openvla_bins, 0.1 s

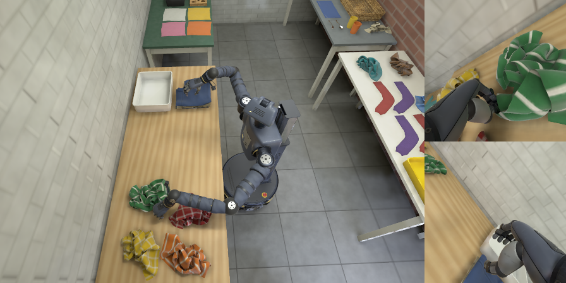R -148 -336 1604, -33 44 84, -90 12 -41, 52, tips 15 13 125, 21 80 125, 4 80 125, -13 81 121, -28 83 110. L -310 424 1390, -1 53 85, 92 -32 21, 0, tips 11 -52 119, 23 -51 124, 4 -57 125, -13 -49 122, -28 -51 109. Base. Camera 1423, -1 -53 -85

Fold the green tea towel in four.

128 128 128 128 128 128 138 128 128 128 128 128 128 128 128 128 128 128 128 128 128 128 128 122 121 128 126 130 0 128 128 128 128 128 128 128 128 128 128 128 128 128 129 128 128 128 128
